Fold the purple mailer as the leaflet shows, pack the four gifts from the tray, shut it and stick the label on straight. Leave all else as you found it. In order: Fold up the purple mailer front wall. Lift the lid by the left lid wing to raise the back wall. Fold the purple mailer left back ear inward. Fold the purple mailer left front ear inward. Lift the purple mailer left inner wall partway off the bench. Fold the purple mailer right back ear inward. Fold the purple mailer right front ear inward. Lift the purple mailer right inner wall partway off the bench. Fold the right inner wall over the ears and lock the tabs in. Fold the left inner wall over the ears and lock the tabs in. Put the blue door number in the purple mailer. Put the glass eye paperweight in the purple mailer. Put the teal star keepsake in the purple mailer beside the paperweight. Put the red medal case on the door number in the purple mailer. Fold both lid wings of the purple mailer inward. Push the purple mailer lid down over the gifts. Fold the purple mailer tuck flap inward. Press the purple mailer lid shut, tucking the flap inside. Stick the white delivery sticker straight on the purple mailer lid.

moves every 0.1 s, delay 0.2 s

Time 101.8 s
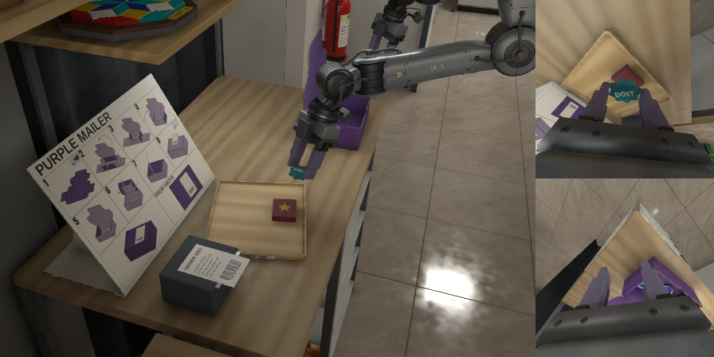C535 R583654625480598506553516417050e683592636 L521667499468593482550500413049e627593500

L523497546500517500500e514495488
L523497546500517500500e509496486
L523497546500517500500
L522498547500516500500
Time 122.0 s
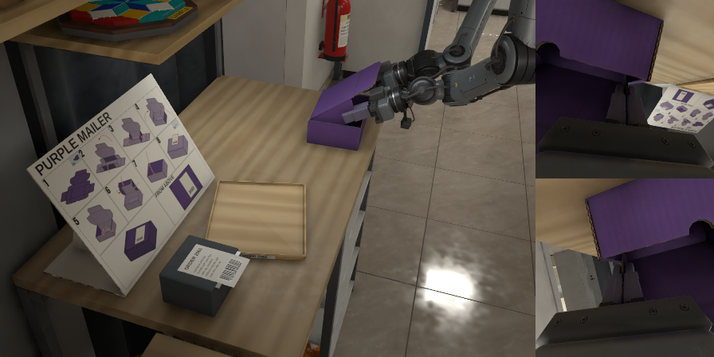C535 R564669605416547526467492406007e661595634 L552669562414547522479508402007e621595487

hold
hold
hold
hold
hold
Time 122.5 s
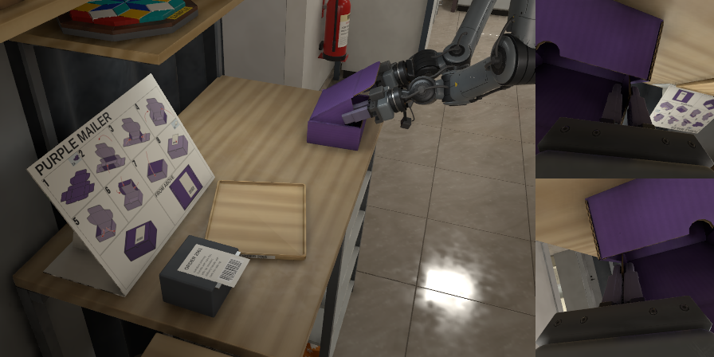C535 R564669605416547526467492406007e661594634 L552669562415547522479508402020e621595487

L509494496
L526484489e510495480
L527482476500501500540e508491468
L508486462499501500540e499487460
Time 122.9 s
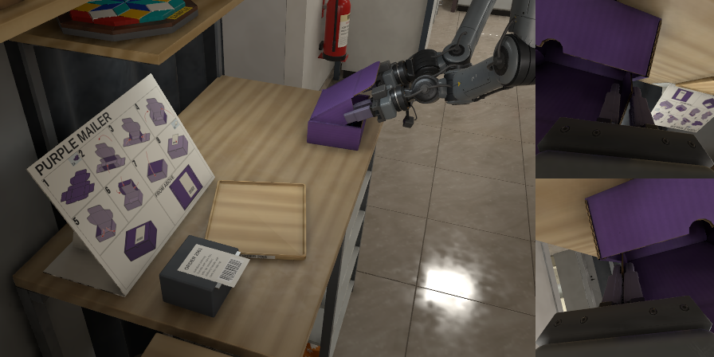C535 R564669605416547526467492406007e661594635 L555666561415547522479508402020e622594485

L494490463494505498540
L494494478486512496540
L498495488480517494540
L499494491478518493540
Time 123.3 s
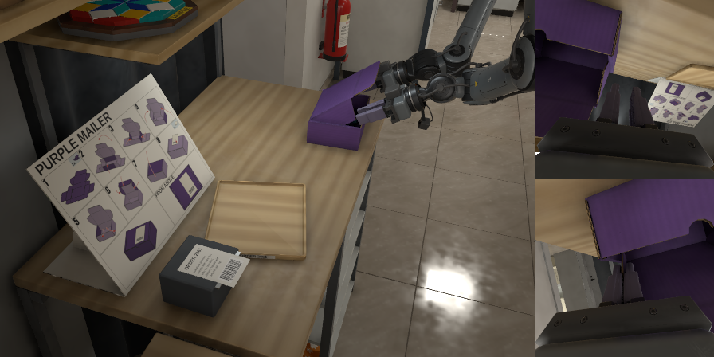C535 R564669605416547526467492406007e661594635 L559661547417551524473502404020e622589469

R500500500 L498493491479518493540
L498494492479518493540
L498494493479518493540
L499494495479517493540
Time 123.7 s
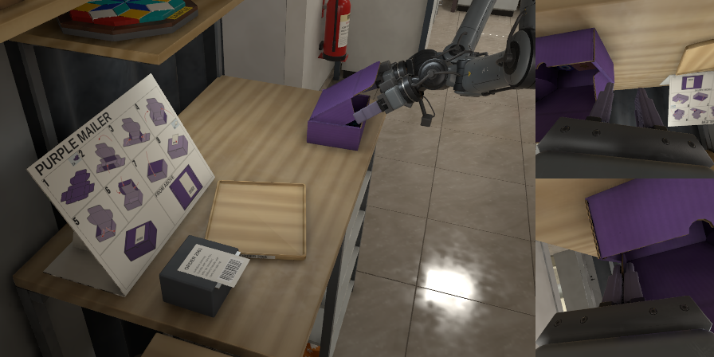C535 R564669605416547526467492406007e661594634 L558658543431568526447477419044e613583457

L499495497479518493529
L499496500479518493500e477495499
L499496504481520493500e480496500
L499497509485522492500
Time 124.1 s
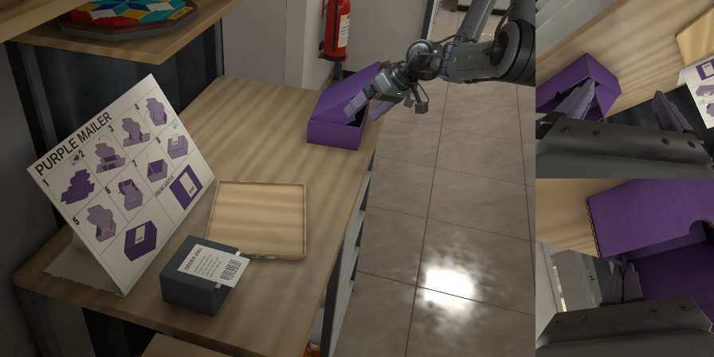C535 R564669605416547526467492406007e661594634 L558656541445582518424461447094e605579452

L499497514487523492500
L500499519487524492500
L501500522487524491500
L502501521487524491500
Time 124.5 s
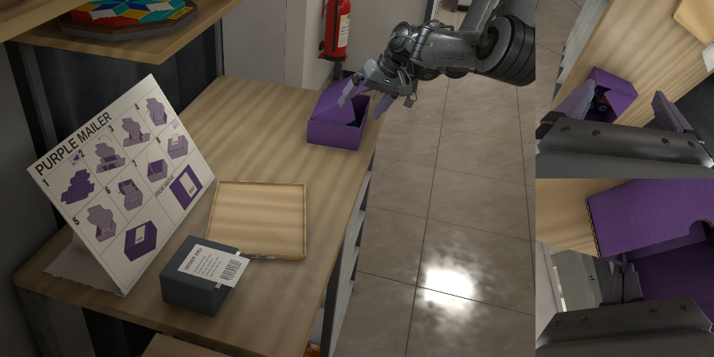C535 R564669604416547526467492406007e661594634 L557654546461591514408462486094e599578453

L505502526489521493500
L510503535493514495500
L512506536497507498500
L516511528
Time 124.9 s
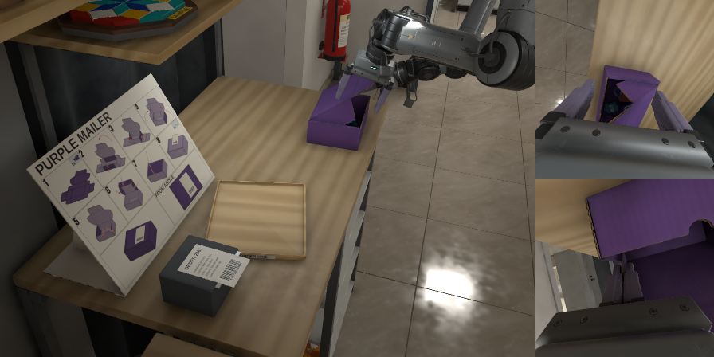C535 R564669604416547526467492406007e661594634 L559655557475597508406474522094e607589469

R500500499500500500513 L513510516499500500500
L507504507
L502501501
hold
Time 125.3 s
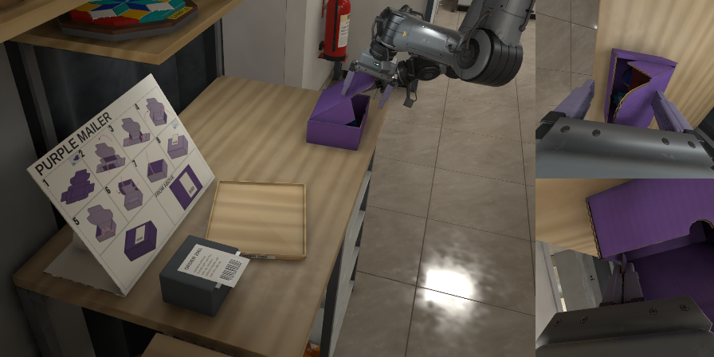C535 R564668605416547526467492406007e661594634 L564658568476597506407476526094e601591479

R500500500
hold
R509495498
R526486495e516496509
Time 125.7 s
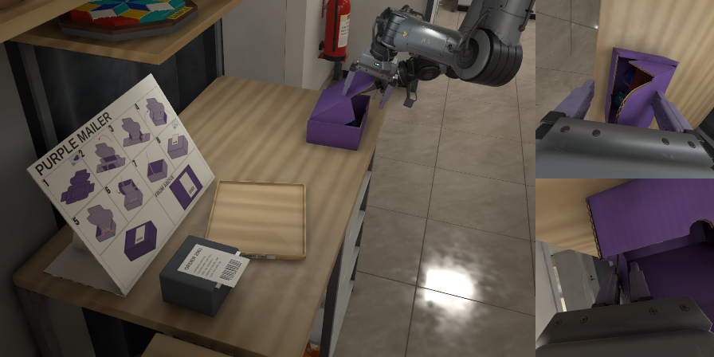C535 R564668605416547526467492406020e661594634 L564658568477597506407476526094e601591479

R532484505e520493519
R522489528e517490531
R503494538499499494500
R487498532497497484500
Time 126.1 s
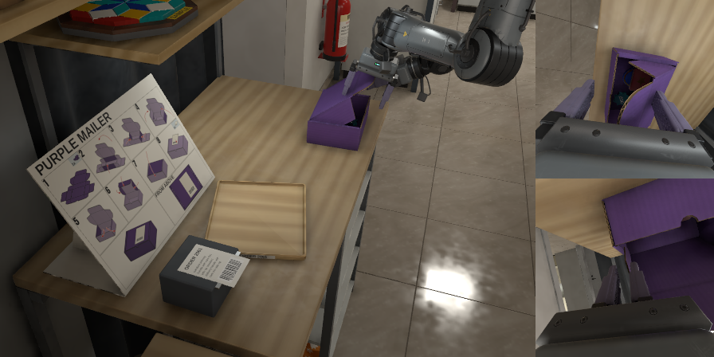C535 R574663606416548526467492406020e667593639 L564658567476597506407476526094e601591479

R476499522496496477500 L502504500500500499500
R473500518496495474500 L508511498500500497500
R471500515496496475540 L512516496499500495500
R469501513496497477540e484503498 L511518497498500495500
